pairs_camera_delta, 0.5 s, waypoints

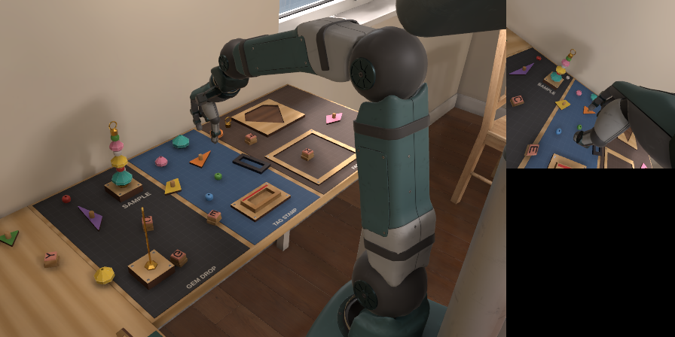R -106 -85 1108, 0 82 58, -59 -47 66, 32, tips 15 14 124, 15 79 125, 6 43 75. Base. Camera 784, 1 -82 -57

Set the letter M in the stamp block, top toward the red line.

position x=+189 y=-36 z=+81 rotation rx=+0.0 ry=+18.2 rz=+11.6 grip=-1 thumb thumb_x=+0 thumb_y=+1 thumb_z=+0 index index_x=+1 index_y=-1 index_z=+0 middle middle_x=+0 middle_y=+0 middle_z=-1
